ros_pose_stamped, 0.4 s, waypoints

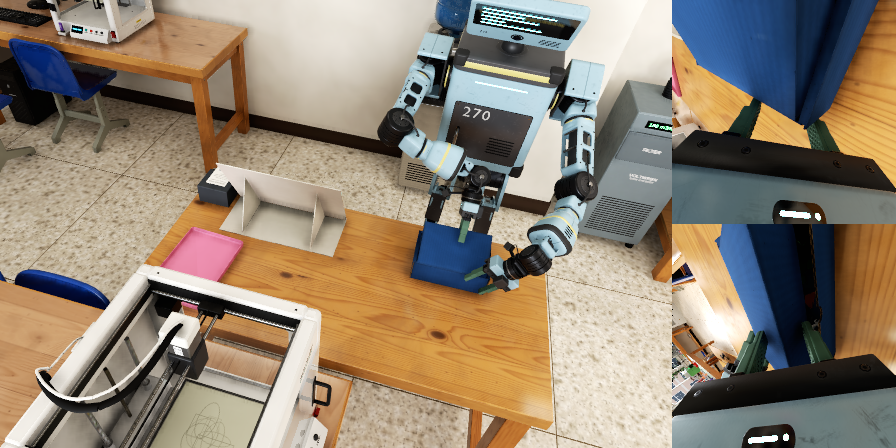R 453 5 115, 58 2 -82, -81 -5 -58, 49. L 581 83 55, 2 -63 -78, -2 78 -63, 60. Base. Camera 1663 -91 1219, -70 -19 -69, -32 95 6
right_pose: {position: {x: 0.4526, y: 0.0052, z: 0.1146}, orientation: {x: -0.694, y: 0.653, z: -0.213, w: 0.215}}
right_gripper: {position: 0.0493}
left_pose: {position: {x: 0.5812, y: 0.0828, z: 0.0554}, orientation: {x: -0.013, y: 0.943, z: -0.331, w: 0.006}}
left_gripper: {position: 0.0605}
base: {forward: 0.0000, left: 0.0000, turn_left: 0.000}

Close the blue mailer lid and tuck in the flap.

right_pose: {position: {x: 0.4458, y: 0.0043, z: 0.1124}, orientation: {x: -0.714, y: 0.671, z: -0.144, w: 0.139}}
right_gripper: {position: 0.0679}
left_pose: {position: {x: 0.5805, y: 0.0834, z: 0.0548}, orientation: {x: -0.010, y: 0.944, z: -0.330, w: 0.005}}
left_gripper: {position: 0.0604}
base: {forward: -0.0002, left: -0.0009, turn_left: 0.000}
